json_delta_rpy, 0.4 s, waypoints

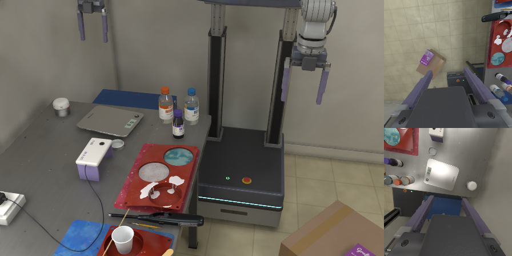R 493 -539 1094, 5 -4 -100, 6 -100 4, 71. L 793 170 1094, 0 0 -100, 0 -100 0, 80. Camera 1741 51 1616, -81 -15 -56, -19 98 0

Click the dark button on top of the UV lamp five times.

{"right": {"position": {"x": 79.1, "y": 12.6, "z": 9.8}, "rotation": {"roll": -10.0, "pitch": -8.3, "yaw": 13.3}, "grip": 0.17}, "left": {"position": {"x": 0.2, "y": -0.2, "z": -0.1}}}
